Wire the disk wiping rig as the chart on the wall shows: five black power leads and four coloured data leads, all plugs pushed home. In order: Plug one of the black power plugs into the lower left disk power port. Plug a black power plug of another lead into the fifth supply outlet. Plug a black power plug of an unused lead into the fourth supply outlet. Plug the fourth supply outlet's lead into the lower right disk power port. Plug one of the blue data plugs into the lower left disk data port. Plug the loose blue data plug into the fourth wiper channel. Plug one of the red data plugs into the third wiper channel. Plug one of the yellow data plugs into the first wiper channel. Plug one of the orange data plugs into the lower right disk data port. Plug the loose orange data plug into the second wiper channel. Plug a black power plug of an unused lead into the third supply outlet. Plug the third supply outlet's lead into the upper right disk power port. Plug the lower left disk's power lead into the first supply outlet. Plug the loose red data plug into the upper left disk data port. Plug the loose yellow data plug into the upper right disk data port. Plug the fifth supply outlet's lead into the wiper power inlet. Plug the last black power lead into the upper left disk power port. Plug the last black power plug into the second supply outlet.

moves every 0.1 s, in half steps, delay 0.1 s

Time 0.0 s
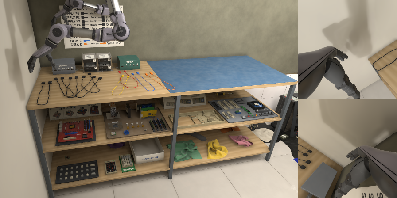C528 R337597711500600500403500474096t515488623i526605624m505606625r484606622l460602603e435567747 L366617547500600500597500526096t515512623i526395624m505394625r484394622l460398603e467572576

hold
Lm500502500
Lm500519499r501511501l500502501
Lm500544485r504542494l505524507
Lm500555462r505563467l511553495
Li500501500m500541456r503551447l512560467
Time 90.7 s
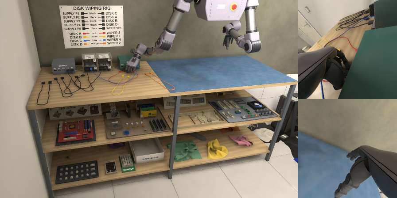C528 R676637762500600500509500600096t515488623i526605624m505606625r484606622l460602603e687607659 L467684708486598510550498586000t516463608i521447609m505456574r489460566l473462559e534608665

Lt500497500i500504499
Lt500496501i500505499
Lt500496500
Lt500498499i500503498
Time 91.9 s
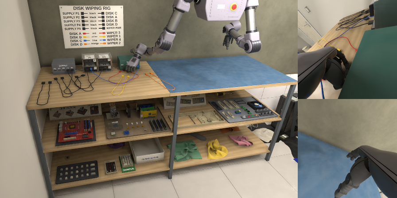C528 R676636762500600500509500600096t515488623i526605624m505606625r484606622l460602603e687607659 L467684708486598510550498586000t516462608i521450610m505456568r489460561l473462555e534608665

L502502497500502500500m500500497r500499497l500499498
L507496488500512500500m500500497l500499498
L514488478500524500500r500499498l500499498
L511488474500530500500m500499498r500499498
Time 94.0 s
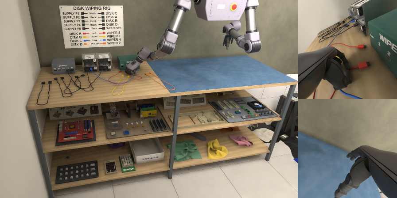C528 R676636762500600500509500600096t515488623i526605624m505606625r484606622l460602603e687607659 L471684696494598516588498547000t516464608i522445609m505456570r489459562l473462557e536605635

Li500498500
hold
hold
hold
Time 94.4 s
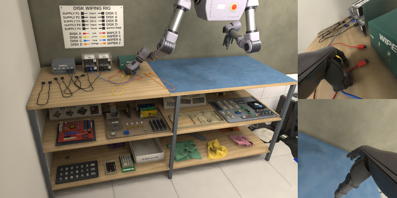C528 R676636762500600500509500600096t515488623i526605624m505606625r484606622l460602603e687607659 L471684696494598516588498547005t516468608i522439609m505457574r489460566l473462559e536605635

L496500510499488502500
L493498519499478502500
L492498528500478500500
L491500523500484500500
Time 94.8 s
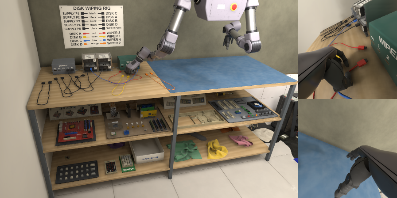C528 R676637762500600500509500600096t515488623i526605624m505606625r484606622l460602603e687607659 L470684698492598515584499554005t516468608i522439609m505457574r489460566l473462559e536607639

L491502518
L492504516500498500500
hold
Lt500500501
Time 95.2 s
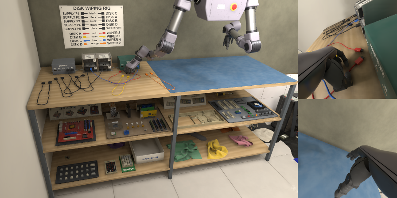C528 R676636762500600500509500600096t515488623i526605624m505606625r484606622l460602603e687607659 L468684702491598515580499560005t516468608i522439609m505457574r489460566l473462559e535608646

hold
hold
L501494503500496500500t499500501
L502486504500492500500
L501486506500482500500
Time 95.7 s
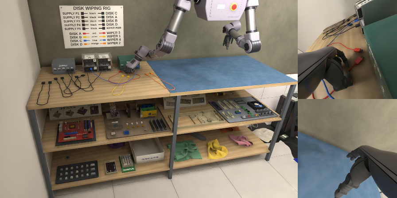C528 R676637762500600500509500600096t515488623i526605624m505606625r484606622l460602603e687607659 L468684703491599514579499561005t516468608i522439609m505457574r489460566l473462559e535608647

L500490504500472500500
L500494504500468500500
L498494503500468500500
L498494503500470500500
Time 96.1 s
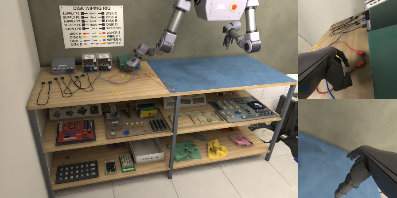C528 R676636762500600500509500600096t515488623i526605624m505606625r484606622l460602603e687607659 L468681704488598513567498574005t515468609i522439609m505457574r489460566l473462559e534608651

L498494503500470500500
L498494503498470499500
L498494503498472499500
L499496502500484500500
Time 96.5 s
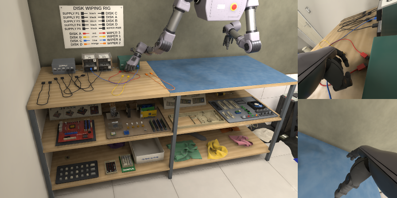C528 R676637762500600500509500600096t515488623i526605624m505606625r484606622l460602603e687607659 L468680704485598510548498588005t515468609i522439609m505457574r489460566l473462559e533608659

hold
hold
hold
hold
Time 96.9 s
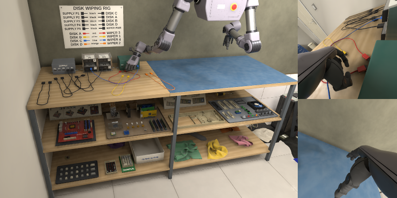C528 R676637762500600500509500600096t515488623i526605624m505606625r484606622l460602603e687607659 L467680704485598509542498591005t515468609i522439609m505457574r489460566l473462559e532608660

L489504510500490500500
L481508519500484500500
L480510521500486500500
L489514510500490500500
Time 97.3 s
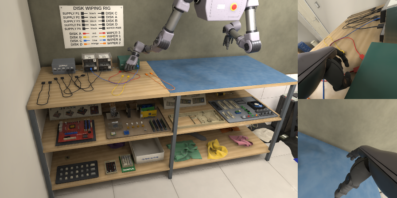C528 R676636762500600500509500600096t515488623i526605624m505606625r484606622l460602603e687607659 L465681707484598508535498594005t515468609i522439609m505457574r489460566l473462559e530607666

L496518502
L499518502
L499510502
L500504500t501500500
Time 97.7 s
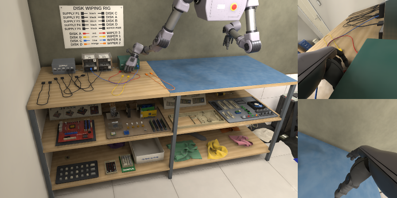C528 R676636762500600500509500600096t515488623i526605624m505606625r484606622l460602603e687607659 L464684708484598507532498595004t515467608i522439609m505457574r489460566l473462559e530606672

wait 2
Lt501498500i500503500
Lt500496501i499504501
Li500504501
Li500505500
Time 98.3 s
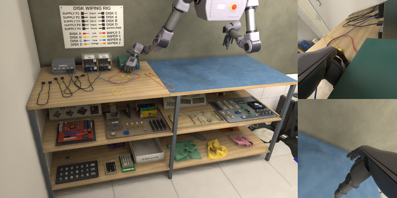C528 R676637762500600500509500600096t515488623i526605624m505606625r484606622l460602603e687607659 L464684708484598507532498595000t516465608i522442609m505457574r489460566l473462559e530606672

Lt500497500i500505500
Li500505500
Lt500497500i500505500
Lt500497500i500505499
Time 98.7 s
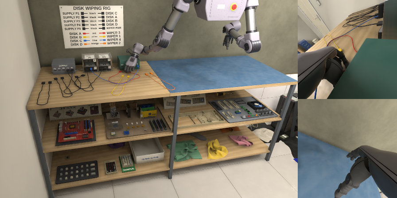C528 R676637762500600500509500600096t515488623i526605624m505606625r484606622l460602603e687607659 L464684708484598507532498595000t516462608i521447610m505457574r489460566l473462559e530606672

Lt500496500i500505499
Li500505498
Lt500498499i500503498
Lt501495497i500506496m500500498r500500498l500500498
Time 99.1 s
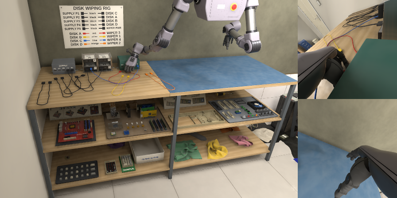C528 R676637762500600500509500600096t515488623i526605624m505606625r484606622l460602603e687607659 L464684708484598507532498595000t516461609i521450610m505457574r489460566l473462559e530606672

Lt501492496i499508494m500500497r500500497
Lm500500497l500500497
Lm500500497r500500497
Lm500500497r500500497l500500498
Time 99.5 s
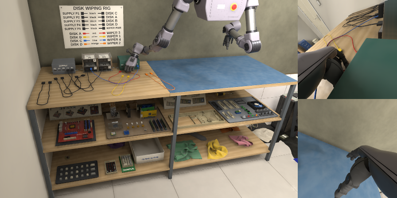C528 R676637762500600500509500600096t515488623i526605624m505606625r484606622l460602603e687607659 L464684708484598507532498595000t516461608i521450609m505457571r489460563l473462557e530606672

Lm500500497l500500498
Lm500500497r500500497l500500498
Lm500500497l500499498
L502496492m500500497r500499497l500499498
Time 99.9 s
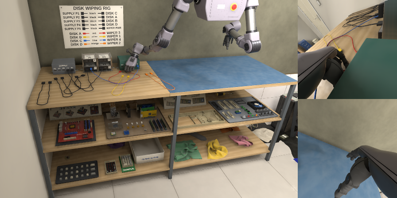C528 R676636762500600500509500600096t515488623i526605624m505606625r484606622l460602603e687607659 L464684708484598507532498595000t516461608i521450609m505457567r489460559l473462554e530606672

L505484484m500500497l500499498
L507478481498502499500t501493497i500507496m500499498r500499498l500499498
L510478483498506499500t500496498i499505497m500499498r500499499
L516482489500516500500t500497499i500504498m500499499r500499499l500499499
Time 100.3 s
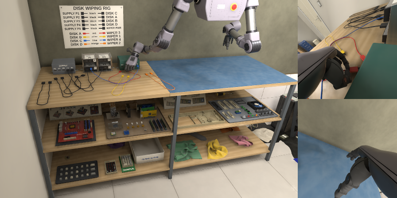C528 R676637762500600500509500600096t515488623i526605624m505606625r484606622l460602603e687607659 L465681705484599507533499594000t516461608i521450609m505456564r488459557l472461552e530606667

L521488492500526500500r500499500
L522492495500530500500t500496498m500500501r500500501l500500501
L523490498500532500500
L525484494500532500500m500500502
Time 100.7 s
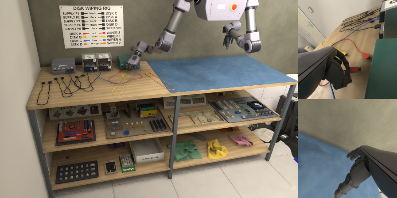C528 R676636762500600500509500600096t515488623i526605624m505606625r484606622l460602603e687607659 L469678704486599510550499586000t516461608i521450610m505456563r488458557l472460552e533608657

L528474489500532500500
L532472482500530500500
L535478477502530501500i500505497
L539490475502530501500t501495497i500506496m500500499l500500499
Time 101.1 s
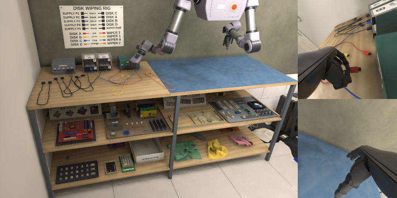C528 R676636762500600500509500600096t515488623i526605624m505606625r484606622l460602603e687607659 L476673701488598513569499572000t516461608i521450610m505455565r488458557l472460552e537608645

L535504477500526500500t501494497m500500498r500499499
L526510485501518498500
L511506493501508498500t500495498i499505497l500499499
Lt500496499i500504498
